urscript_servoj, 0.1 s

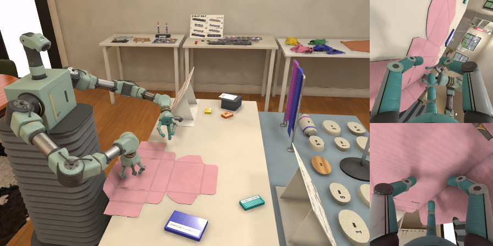R joints 63 34 -78 99 -123 93 36, 445 -80 25, -16 33 -93, -99 0 17, 71, tips 0 -43 146, 37 23 145, -38 22 147. L joints 53 45 -60 76 -72 61 -42, 592 165 93, 24 -86 -46, 80 -9 59, 39, tips 0 28 147, 24 -14 147, -24 -14 147. Torso joints 349. Base. Camera 896 -1203 942, -13 86 -48, 99 14 -2
servoj([1.1055, 0.5855, -1.3564, 1.7349, -2.1415, 1.6155, 0.6248]) # right
rq_move(128) # right
set_thumb([0.000, -0.043, 0.146]) # right
set_index([0.037, 0.023, 0.145]) # right
set_middle([-0.038, 0.022, 0.147]) # right
servoj([0.9240, 0.7872, -1.0542, 1.3179, -1.2599, 1.0607, -0.7264]) # left
rq_move(184) # left
set_thumb([0.000, 0.028, 0.147]) # left
set_index([0.024, -0.014, 0.147]) # left
set_middle([-0.024, -0.014, 0.147]) # left
set_torso([0.349])
set_base([0.000, 0.000, 0.0000])

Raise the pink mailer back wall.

servoj([1.0622, 0.6232, -1.3637, 1.8573, -2.2784, 1.5381, 0.7355]) # right
rq_move(126) # right
set_thumb([0.000, -0.044, 0.147]) # right
set_index([0.038, 0.022, 0.147]) # right
servoj([0.9153, 0.7604, -1.0501, 1.2729, -1.2515, 1.0753, -0.7853]) # left
set_base([0.000, 0.000, -0.0003])
